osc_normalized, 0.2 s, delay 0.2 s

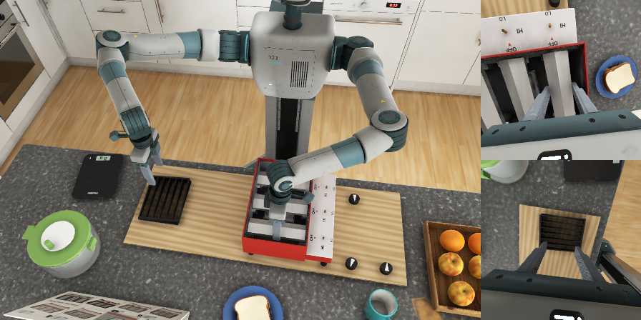R 581 -412 1122, 0 0 -100, -100 0 0, 72. L 701 32 1064, 10 0 -99, 99 0 10, 56. Base. Camera 1288 76 2193, -59 -15 -79, -18 98 -5

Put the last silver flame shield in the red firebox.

[0.000, 0.000, 0.000, 0.000, 0.000, 0.000, -0.12, 0.007, -0.003, -0.019, -0.001, 0.071, -0.003, 0.23, 0.000, 0.000, 0.000]
